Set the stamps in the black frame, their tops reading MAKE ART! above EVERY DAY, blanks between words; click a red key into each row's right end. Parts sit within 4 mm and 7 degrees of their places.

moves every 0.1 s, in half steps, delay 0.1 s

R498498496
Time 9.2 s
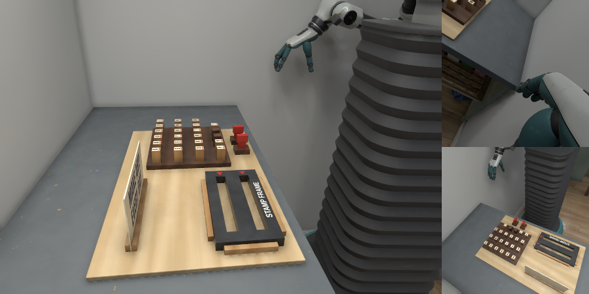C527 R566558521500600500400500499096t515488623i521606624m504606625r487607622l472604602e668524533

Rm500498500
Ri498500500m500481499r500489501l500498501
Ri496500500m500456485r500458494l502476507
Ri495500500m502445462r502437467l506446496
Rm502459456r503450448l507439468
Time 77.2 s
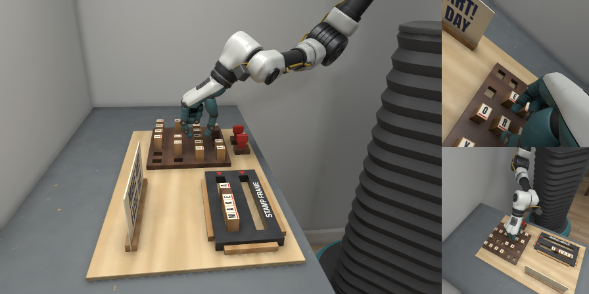C527 R487580424500600500401500487016t515525624i515569625m506544574r490540566l479539559e576531476

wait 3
R501496498
hold
hold
R501498498
hold
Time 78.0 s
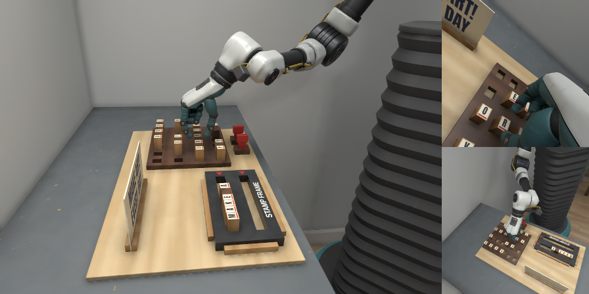C527 R487580423500600500401500487016t515525624i515569625m506544574r490540566l479539559e575531476

hold
R503504499
R503514499
R503522499
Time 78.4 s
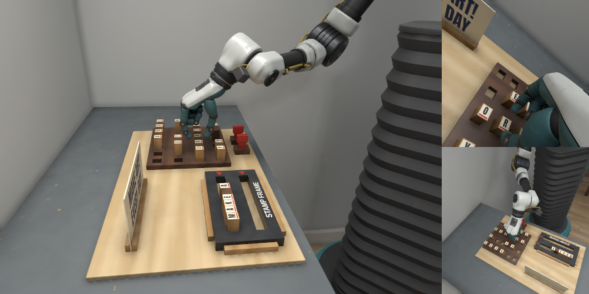C527 R487581423500600500401500487016t515525624i515569625m506544574r490540566l479539559e576531476

R503526499
R501522498
R501516498
hold
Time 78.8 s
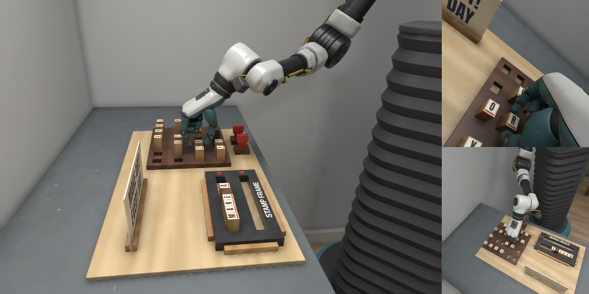C527 R487586423500600500401500487016t515525624i515569625m506544574r490540566l479539559e577532474

hold
R502496501
hold
hold
hold
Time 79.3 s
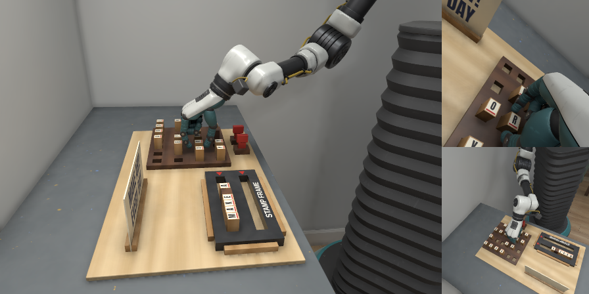C527 R487587423500600500401500487016t515525624i515569625m506544574r490540566l479539559e577532473

Rt500505500i499496500
R503498499
Ri500496500
Rt500504500i500496500
Rt501503499i501496499
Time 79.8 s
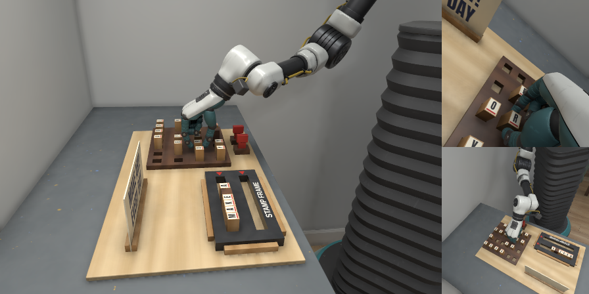C527 R487587423500600500401500487010t515529624i515565625m506544574r490540566l479539559e577532473

Rt500502500i500497500
Rt500502499i500497499
Rt500507498i501493498m500500498r500500498l500500499
Rt501511497i502489497m500500497r500500497l501500497
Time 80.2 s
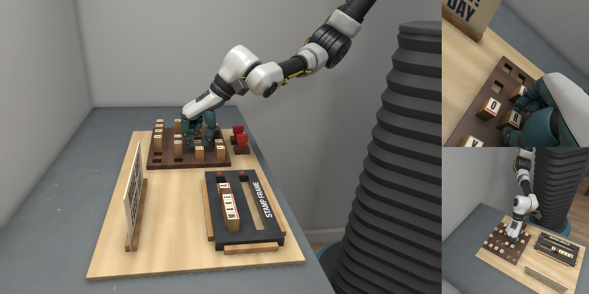C527 R487587423500600500401500487007t515530624i515563625m506544574r490540566l479539559e577532473

Rm500500497
R501490498m500500497r500500497l501501497
R501478498m500500497r500500497
R502460501m500500497l500500498
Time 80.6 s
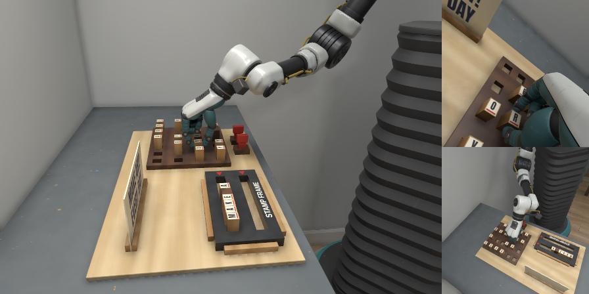C527 R487586423500600500401500487006t515531624i516561625m507544570r491540562l479540556e577532473

R502446501m500500497r500500497l500500498
R503442495
R506446487m500500497r499501497l500501498
R510460473
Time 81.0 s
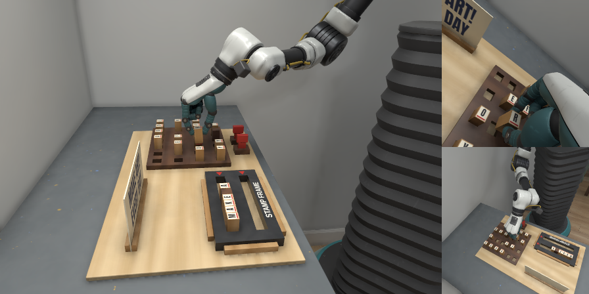C527 R487576423500600500401500487006t515531624i516561625m507544567r491540559l479540553e575531476

R516474453m500500497l500501498
R524488434
R530494422m500501498r500502499l500501499
R532496416
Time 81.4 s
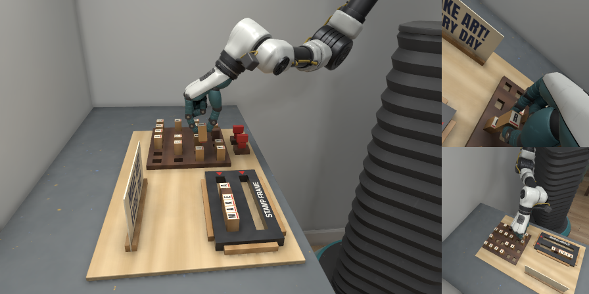C527 R490572412500600500401500487006t515531624i516561625m507544564r490541557l478541551e576532469

R533496414
R533498414
R533498414
R530500422
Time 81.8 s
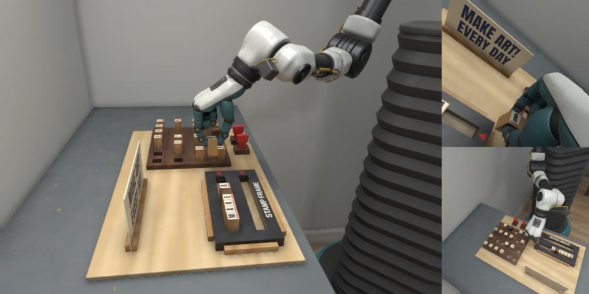C527 R497572394500600500401500487007t515531624i516561625m507545563r490542556l478542551e582534451

R525506433
R520518451
R514528468
R510532481
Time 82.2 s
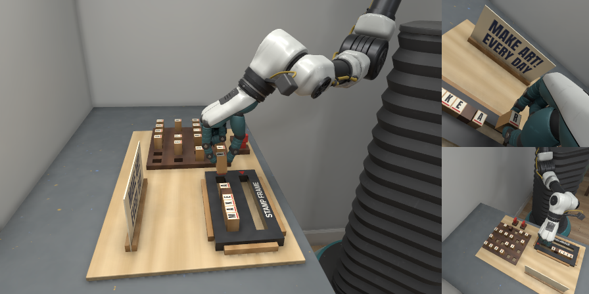C527 R501575381500600500401500487007t515531624i516561625m507545563r490543556l478542551e586533438

R507528490
R506520494
hold
Rt502510497i501491497
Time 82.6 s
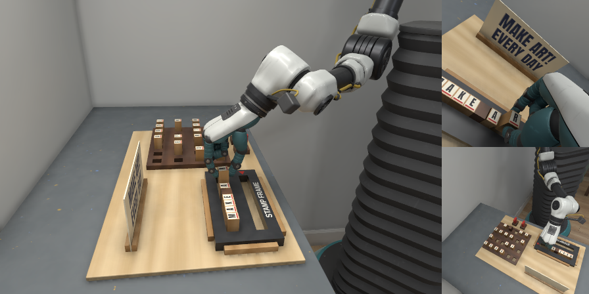C527 R502581379500600500401500487007t515531624i516561625m507545563r490543556l478542551e587532436

hold
hold
hold
R502496501
